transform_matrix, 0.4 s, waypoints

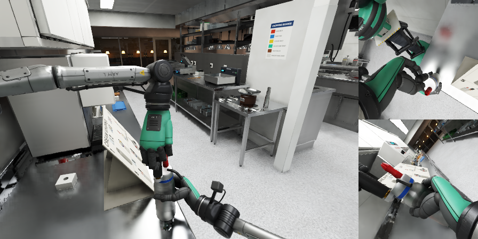R 493 218 114, -27 96 -3, 96 27 0, 50, tips 15 10 124, 21 75 125, 4 75 124, -12 77 121, -27 89 109. L 459 206 261, 36 5 -93, 92 15 37, 25, tips 16 -27 125, 24 -66 126, 7 -67 125, -10 -40 66, -21 -39 59. Base. Camera 108 27 532, 88 28 -39, 29 -96 -1
right matrix: -0.011 0.964 -0.266 0.493 0.027 0.266 0.964 0.218 1.000 0.003 -0.029 0.114; gripper: 0.050; thumb: 0.015 0.010 0.124; index: 0.021 0.075 0.125; middle: 0.004 0.075 0.124; ring: -0.012 0.077 0.121; little: -0.027 0.089 0.109
left matrix: -0.154 0.918 0.365 0.459 0.988 0.147 0.048 0.206 -0.010 0.368 -0.930 0.261; gripper: 0.025; thumb: 0.016 -0.027 0.125; index: 0.024 -0.066 0.126; middle: 0.007 -0.067 0.125; ring: -0.010 -0.040 0.066; little: -0.021 -0.039 0.059
base: 0.000 0.000 0.000

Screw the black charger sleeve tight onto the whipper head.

right matrix: -0.010 0.964 -0.266 0.493 0.029 0.267 0.963 0.219 1.000 0.002 -0.031 0.114; gripper: 0.035; thumb: 0.016 0.025 0.123; index: 0.021 0.068 0.124; middle: 0.004 0.070 0.123; ring: -0.012 0.075 0.121; little: -0.028 0.090 0.109
left matrix: 0.386 0.857 0.342 0.459 0.922 -0.356 -0.151 0.207 -0.008 0.373 -0.928 0.260; gripper: 0.008; thumb: 0.016 -0.038 0.122; index: 0.023 -0.060 0.124; middle: 0.007 -0.062 0.123; ring: -0.010 -0.040 0.063; little: -0.021 -0.039 0.057
